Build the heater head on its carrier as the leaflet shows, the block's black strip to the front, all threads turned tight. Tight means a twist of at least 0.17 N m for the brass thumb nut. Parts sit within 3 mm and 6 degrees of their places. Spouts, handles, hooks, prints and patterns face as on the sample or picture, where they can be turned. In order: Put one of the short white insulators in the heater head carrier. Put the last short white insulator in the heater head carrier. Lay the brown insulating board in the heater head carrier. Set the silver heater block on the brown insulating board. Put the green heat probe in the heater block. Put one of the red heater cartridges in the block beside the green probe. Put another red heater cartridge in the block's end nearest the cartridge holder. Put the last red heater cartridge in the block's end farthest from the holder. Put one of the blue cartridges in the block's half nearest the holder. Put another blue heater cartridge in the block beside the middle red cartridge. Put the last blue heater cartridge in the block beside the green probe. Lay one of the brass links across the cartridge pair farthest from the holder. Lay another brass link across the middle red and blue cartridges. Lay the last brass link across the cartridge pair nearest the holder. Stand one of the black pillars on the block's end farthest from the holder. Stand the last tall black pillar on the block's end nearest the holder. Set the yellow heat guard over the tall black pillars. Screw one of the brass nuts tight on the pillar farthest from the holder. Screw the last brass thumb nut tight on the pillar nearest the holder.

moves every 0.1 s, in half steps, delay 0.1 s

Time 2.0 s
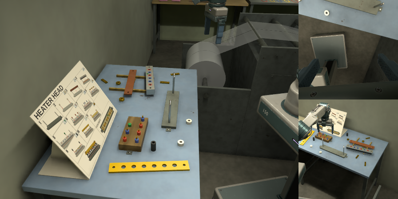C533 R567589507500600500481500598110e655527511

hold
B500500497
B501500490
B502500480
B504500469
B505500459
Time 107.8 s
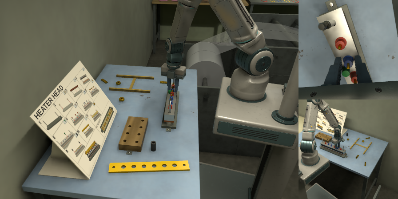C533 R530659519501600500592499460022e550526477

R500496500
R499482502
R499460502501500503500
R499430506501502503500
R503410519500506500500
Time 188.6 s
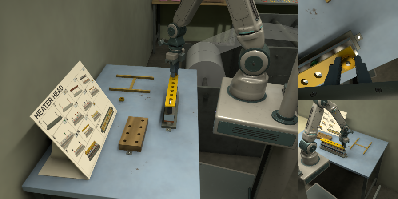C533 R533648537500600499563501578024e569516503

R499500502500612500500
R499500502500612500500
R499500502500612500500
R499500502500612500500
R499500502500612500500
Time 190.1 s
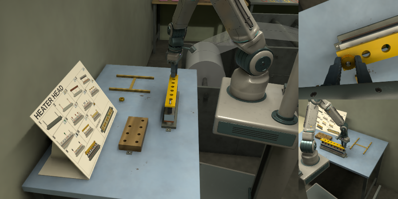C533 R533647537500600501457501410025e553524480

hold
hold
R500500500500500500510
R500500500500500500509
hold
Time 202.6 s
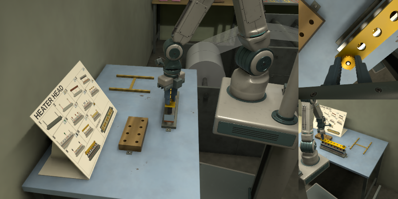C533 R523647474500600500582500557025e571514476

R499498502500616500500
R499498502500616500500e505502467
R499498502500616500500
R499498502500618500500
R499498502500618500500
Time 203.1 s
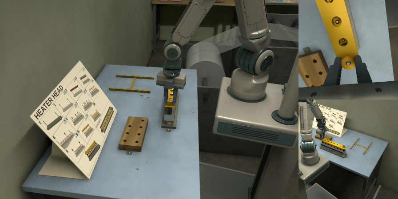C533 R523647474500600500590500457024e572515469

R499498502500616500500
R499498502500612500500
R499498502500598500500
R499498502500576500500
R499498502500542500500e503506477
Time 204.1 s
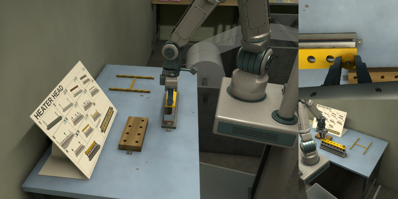C533 R523647474500600500492500400024e573517458

hold
hold
R501500498500494500500
R502502501500472500500
R502502501500442500500
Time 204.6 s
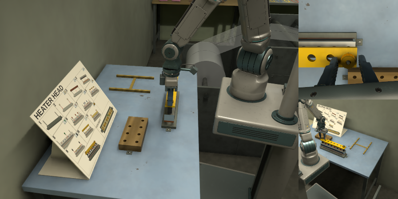C533 R523646474500600501496501400038e574517458

R502502501500412500500
R500500500500392500500
R500500500499384502500
R500498500499382502500
R500498500500382500500
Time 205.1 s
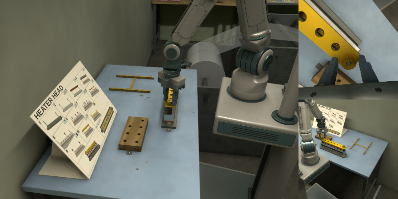C533 R523647474499600500574501433038e573515465

R500500500502382501500
R500500500500382500500
R502500501500380500500
R500500500500380500500
R500500500500382500500
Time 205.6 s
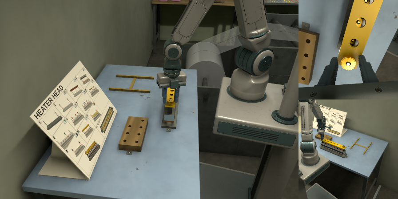C533 R523647474499600499594501533038e572514473

R500500500500382500500
R500500500500382500500
R500500500500382500500
R500500500500382500500
R502500501500382500500
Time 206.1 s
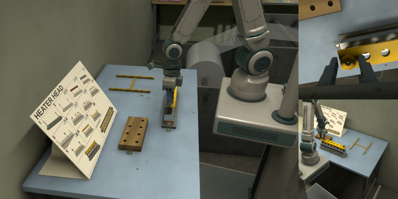C533 R523647474501600499516501599038e571514479

R500500500499380502500
R500500500499380502500
R500500500500382500500
R502500501502382501500
R500500500502384501500
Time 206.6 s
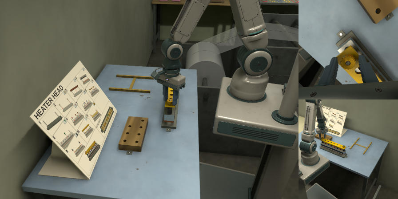C533 R523647474501600499421502561038e570514486

R500498500500400500500
R499498502500424500500
R499500502500456500500
R500500500500484500483
hold
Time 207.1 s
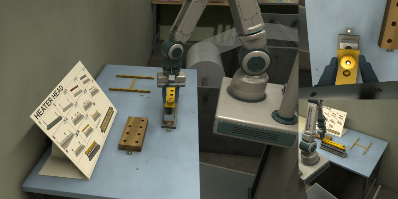C533 R523647474501600500400501497036e569515490

R500500500
hold
R500500500500506500496
R500500500500528500500
R500500500500558500500
R500500500500588500500
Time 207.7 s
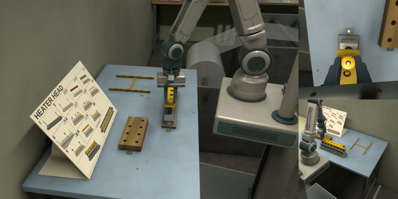C533 R523647474501600500400501501025e569515490

R500500500500608500500
R500500500500616500500
R498500499500618500500
R498500499498618499500
R498500499498618499500
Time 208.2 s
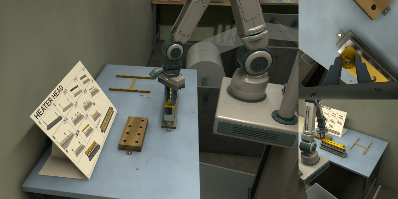C533 R523647474501600500445501584025e570514484

R497500501500618500500
R497500501500620500500
R497500501500620500500
R497500501500618500500
R497500501500618500500
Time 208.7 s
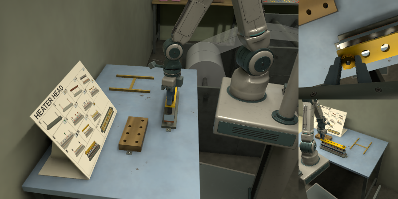C533 R523647474500600499547501588025e571514479

R499500502500620500500
R499500502500620500500
R498500504500618500500
R498500504500618500500
R498500504500620500500e504504465
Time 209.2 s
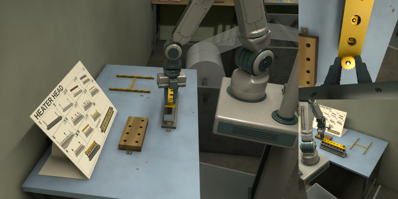C533 R523647473500600499600500501025e572514472

R501500503500620500500
R501500503500618500500
R501500503500618500500
R501500503500616500500
R501500503501600498500
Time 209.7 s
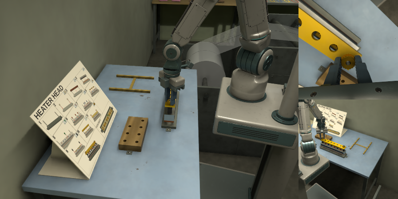C533 R523647474499600500548501412024e573516464

R501500503501578498500e503510464
R501500503500544500500
R501500503500516500500
hold
hold
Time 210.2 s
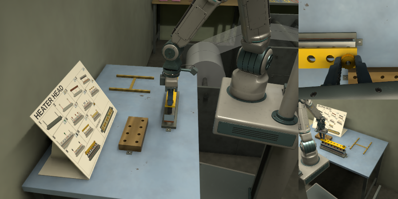C533 R523647474499600501492501400024e574517457

R502500501500498500514
hold
hold
hold
R500500500501484498500
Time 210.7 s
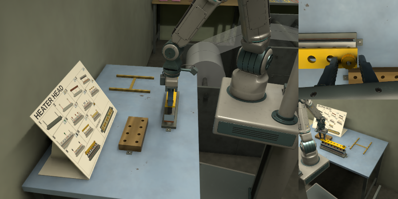C533 R523647474499600501493501400038e574517457

R500500500501458498500
R500500500500428500500
R499500502500402500500
R499498502500388500500
R500498500500382500500
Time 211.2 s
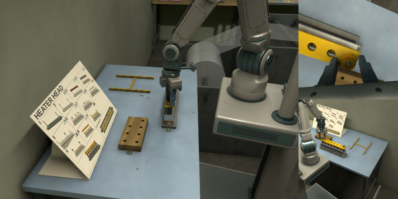C533 R523647474500600501539501408038e573516462

R500500500500382500500
R500500500499382502500
R500500500499382502500
R500500500502382501500
R500500500502384501500
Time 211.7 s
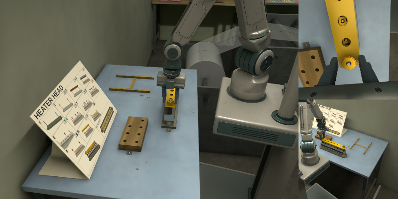C533 R523647474499600500599501490038e572515470

R500500500500384500500
R502500501500382500500
R500500500500382500500
R500500500500382500500
R500500500500382500500
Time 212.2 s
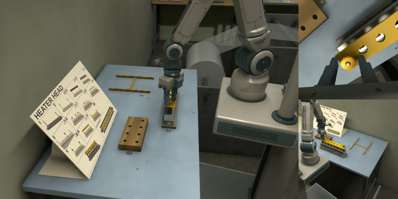C533 R523647474499600499566501575038e571514477

R500500500500382500500
R500500500500382500500
R500500500502382501500
R502498501502384501500
R502500501500384500500
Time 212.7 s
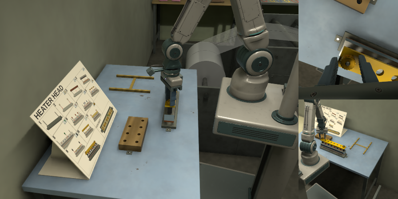C533 R523647474500600499466501594038e570514483

R500500500500382500500
R500500500500392500500
R500500500500410500500
R500500500500440500500
R500500500500472500500
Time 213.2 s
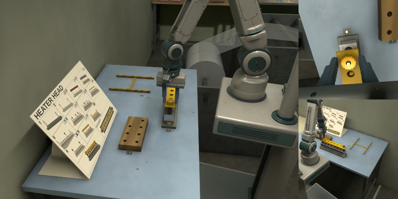C533 R523647474501600499401501514038e569515489

R500498500500492500483
hold
hold
hold
R500500500500516500500
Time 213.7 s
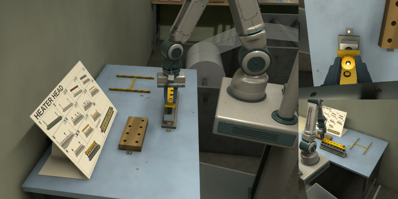C533 R523647474501600500400501501025e569515490

R500500500500540500496
R500500500500568500500
R500500500500592500500
R500500500500604500500
R500500500500608500500
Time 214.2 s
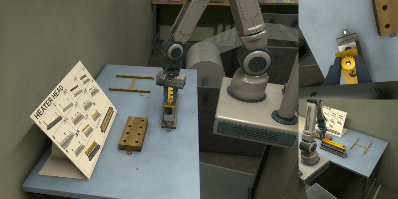C533 R523647474501600499410501544025e569514487

R500500500500610500500
R500500500500610500500
R499500502500608500500
R499500502498608499500
R499500502498610499500
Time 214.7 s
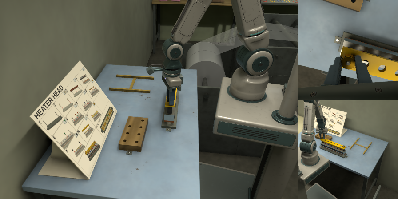C533 R523647474500600499487501599025e571514482

R499500502500610500500
R499500502500608500500e505500469
R499500502500608500500
R500500500500610500500
R500500500500610500500
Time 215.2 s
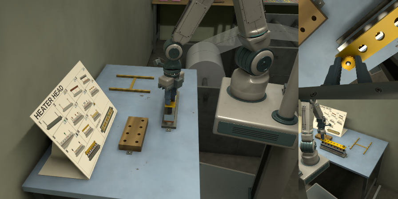C533 R523647474499600500576501566025e571514475

R499500502500608500500
R499500502500608500500
R499500502500610500500
R499500502500610500500
R499500502500608500500
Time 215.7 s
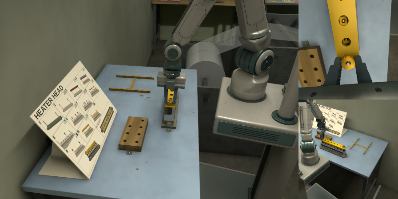C533 R523647474499600501598501483025e572515468

R499500502500608500500
R499500502500610500500
R499500502500610500500
R499500502500600500500
R499500502500582500500
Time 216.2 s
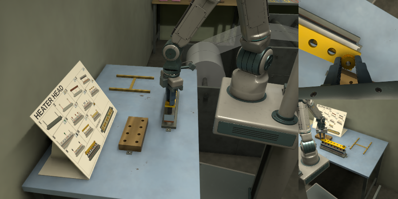C533 R523647474500600501530501405025e573516460

R499500502500556500500e502510470
R499500502500526500500
hold
hold
R499500502500498500514
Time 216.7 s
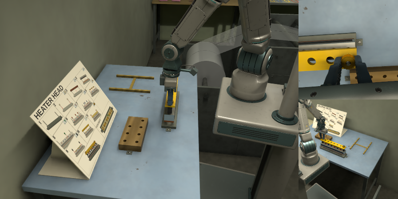C533 R523647474500600501487501401025e573518455

hold
hold
hold
R503500499500496500500
R502500501500472500500
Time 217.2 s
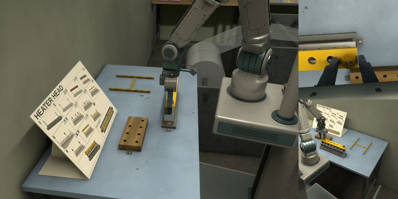C533 R523647474500600501488501401039e573518455

R500500500500444500500
R498500499500416500500
R498500499500396500500
R500500500499388502500
R500500500499386502500
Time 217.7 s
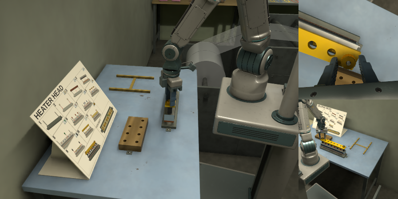C533 R523647474500600501543501410039e573517461

R502500501500386500500
R500500500500386500500
R500500500500386500500
R500500500500386500500
R500498500500386500500
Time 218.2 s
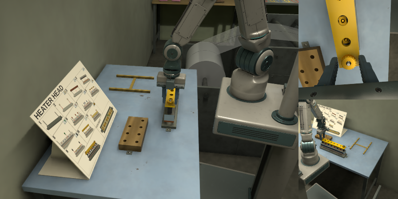C533 R523647474499600500600501491039e572515469

R500498500499386502500
R500500500499384502500
R502500501502384501500
R500500500502386501500
R500500500500386500500
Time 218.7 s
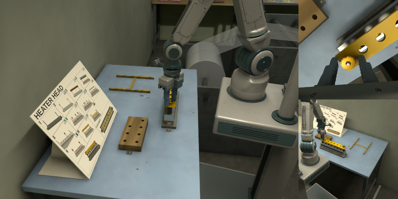C533 R523647474499600499567501575039e571514476

R500500500500386500500
R500500500500386500500
R500500500500386500500
R499500502500386500500
R502500501502386501500
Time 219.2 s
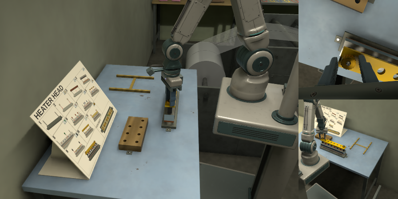C533 R523647474500600499460501592039e570514483

R502500501502386501500
R500500500500386500500
R499500502500386500500
R500500500500386500500
R501500498500388500500
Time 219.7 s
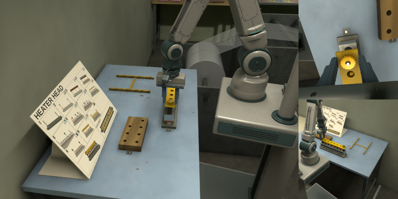C533 R523647474501600500401501513039e569515488

R500500500500404500500
R499500502500426500500
R502500501499458502500
R500500500499484502477
hold
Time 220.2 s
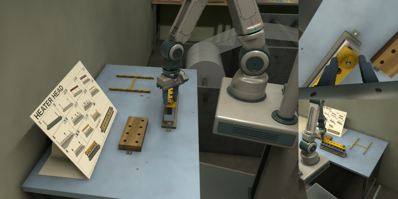C533 R523647474501600500419501442039e568515493

hold
hold
R500500500501506498500
R500500500501528498500
R500500500500558500500
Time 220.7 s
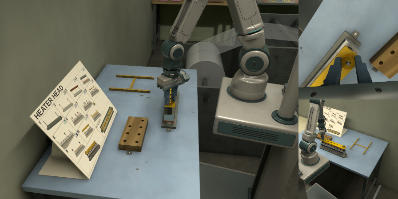C533 R523647474501600500419501442025e568515493

R500500500500586500500
R500500500500606500500
R500500500500616500500
R500500500498618499500
R500500500498618499500
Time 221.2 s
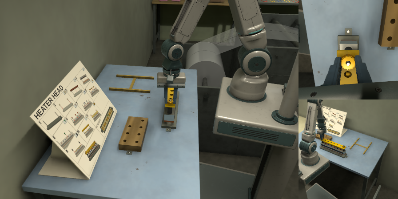C533 R523647474501600500401501516025e569515488

R500500500498618499500
R500500500498618499500
R500500500498618499500
R500500500499616497500
R498500499498616499500e502500470
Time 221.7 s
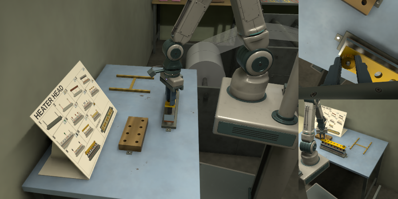C533 R523647474500600499456501590025e570514482

R498500499498618499500
R498500499498618499500
R499500502498618499500
R499500502500618500500
R499500502500618500500
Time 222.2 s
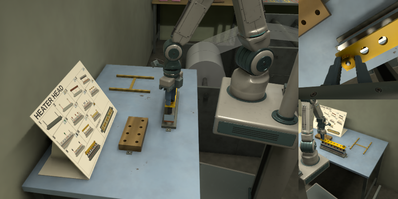C533 R523647474500600499557501582025e571514475

R499500502500618500500
R499500502500618500500
R499500502500618500500
R499500502500618500500
R499500502500614500500
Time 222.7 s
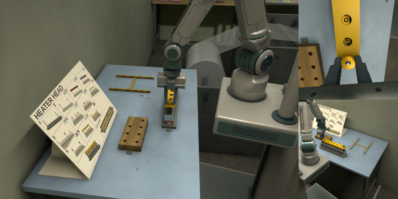C533 R523647474499600500598501479025e572515468

R499500502500598500500
R499500502500578500500
R499500502500546500500
hold
hold
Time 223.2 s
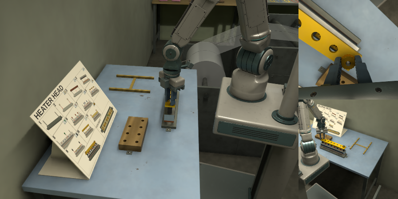C533 R523647474500600500556500417024e572516462

R499500502500528500500
R499500502500556500500
R499500502501570498500
R499500502501566498500
R499500502502544501500
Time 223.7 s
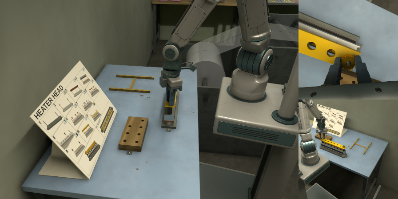C533 R523647474500600500526500404024e573517459

hold
hold
hold
R501500503500500500510
R501500503500500500509
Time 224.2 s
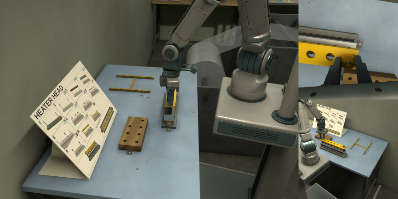C533 R523647474500600501508501400025e573517457

hold
R501500498
R501492498
R500480500
R500462500
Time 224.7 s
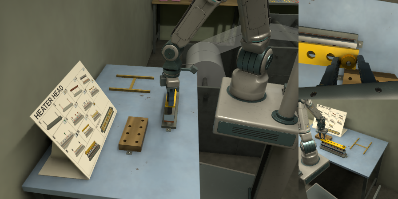C533 R523647474500600501508501400034e573517458

R500442500
R500432500e554478521
R500438500e549482517
R500452500e535490509
R500468500e523494503
